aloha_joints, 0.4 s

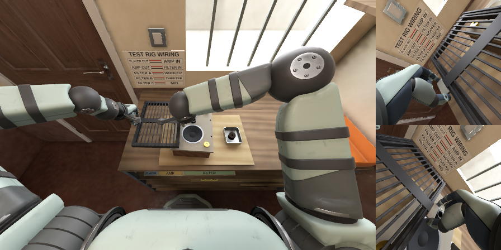R joints 125 0 67 108 69 10 17, 473 23 171, 1 0 -100, 100 -2 1, 20, tips 12 17 104, 13 63 105, 6 38 52, -8 36 47. L joints 142 47 37 126 49 13 -22, 479 243 169, -2 2 -100, -100 1 2, 21, tips 12 -17 104, 12 -62 105, 5 -38 53, -8 -36 47. Torso joints 753. Base. Head 0 55. Camera 127 2 635, 57 0 -82, 0 -100 0
[2.485, 0.815, 0.640, 2.197, 0.863, 0.228, -0.389, 0.26, 0.012, -0.017, 0.104, 0.012, -0.062, 0.105, 0.005, -0.038, 0.053, -0.008, -0.036, 0.047, 2.179, 0.007, 1.165, 1.883, 1.203, 0.166, 0.298, 0.25, 0.012, 0.017, 0.104, 0.013, 0.063, 0.105, 0.006, 0.038, 0.052, -0.008, 0.036, 0.047, 0.753, 0.000, 0.000, 0.000, 0.001, 0.960]

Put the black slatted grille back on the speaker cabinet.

[2.366, 0.476, 0.818, 2.158, 0.902, 0.230, -0.064, 0.07, 0.018, -0.057, 0.086, 0.020, -0.019, 0.083, 0.005, -0.038, 0.053, -0.008, -0.036, 0.047, 2.224, 0.325, 1.077, 2.127, 1.169, 0.242, 0.222, 0.07, 0.018, 0.058, 0.085, 0.019, 0.021, 0.084, 0.006, 0.038, 0.052, -0.008, 0.036, 0.047, 0.753, 0.000, 0.000, 0.000, 0.002, 0.959]
